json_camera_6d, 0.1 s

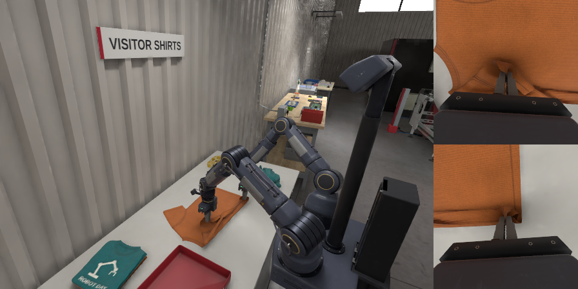R 173 326 1443, -3 92 39, 52 -31 79, 3. L -47 398 1241, -2 92 39, 53 -32 79, 3. Base. Camera 889, 4 -92 -39
{"right": {"position": [0.173, 0.326, 1.443], "rotation": [-0.851, -0.230, 0.473, 0.524, -0.314, 0.791], "gripper": 0.003}, "left": {"position": [-0.047, 0.398, 1.241], "rotation": [-0.849, -0.221, 0.479, 0.527, -0.318, 0.788], "gripper": 0.003}, "base": [0.000, 0.000, 0.000]}

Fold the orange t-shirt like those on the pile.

{"right": {"position": [0.176, 0.322, 1.440], "rotation": [-0.850, -0.230, 0.473, 0.525, -0.315, 0.791], "gripper": 0.002}, "left": {"position": [-0.040, 0.384, 1.231], "rotation": [-0.854, -0.192, 0.483, 0.519, -0.317, 0.794], "gripper": 0.001}, "base": [0.000, 0.000, 0.000]}
